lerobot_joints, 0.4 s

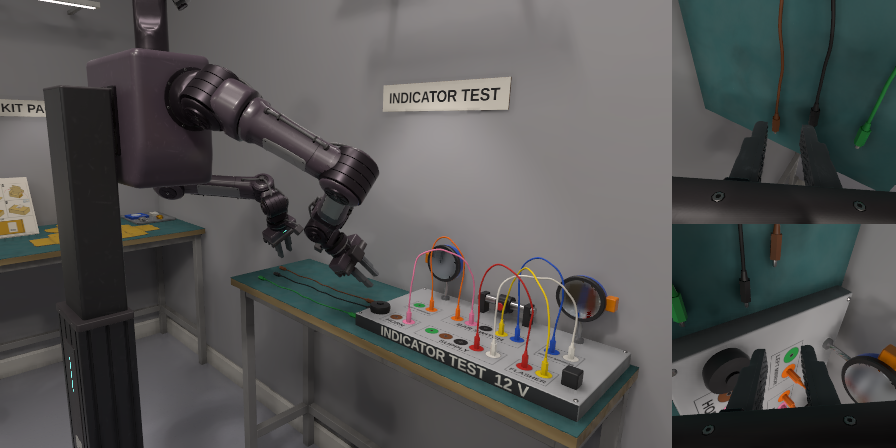R joints 47 50 -87 102 -22 -70 5, 524 -238 907, 62 -32 -72, 78 18 60, 29. L joints 33 27 -53 87 -58 -79 18, 532 161 901, 43 32 -84, -89 1 -45, 28. Torso joints 864. Base. Camera -393 -1064 1316, 67 71 -21, 73 -69 1
{"right_j1.pos": 47.4, "right_j2.pos": 49.6, "right_j3.pos": -87.0, "right_j4.pos": 101.8, "right_j5.pos": -22.0, "right_j6.pos": -69.8, "right_j7.pos": 5.5, "right_grip.pos": 26, "left_j1.pos": 32.8, "left_j2.pos": 26.5, "left_j3.pos": -53.2, "left_j4.pos": 87.3, "left_j5.pos": -57.8, "left_j6.pos": -79.4, "left_j7.pos": 18.2, "left_grip.pos": 25, "t1.pos": 864.2, "forward.pos": 0.0, "left.pos": 0.0, "turn_left.pos": 0.0}

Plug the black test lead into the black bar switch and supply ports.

{"right_j1.pos": 43.7, "right_j2.pos": 33.9, "right_j3.pos": -79.7, "right_j4.pos": 85.0, "right_j5.pos": -39.5, "right_j6.pos": -81.6, "right_j7.pos": -6.7, "right_grip.pos": 26, "left_j1.pos": 37.2, "left_j2.pos": 16.5, "left_j3.pos": -58.0, "left_j4.pos": 68.0, "left_j5.pos": -63.5, "left_j6.pos": -92.2, "left_j7.pos": 7.5, "left_grip.pos": 25, "t1.pos": 864.3, "forward.pos": 0.0, "left.pos": 0.0, "turn_left.pos": 0.0}
